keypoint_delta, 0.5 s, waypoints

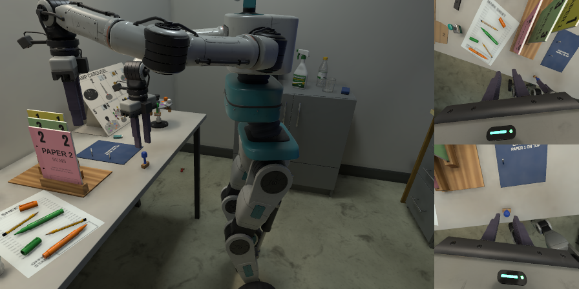R -262 447 909, 0 100 0, 49 0 87, 38. L -367 276 700, 0 100 0, -25 0 97, 32. Base. Camera 1313, 1 44 90, 100 -2 0

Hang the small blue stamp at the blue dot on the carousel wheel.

R500543501 L500500500 B500500500
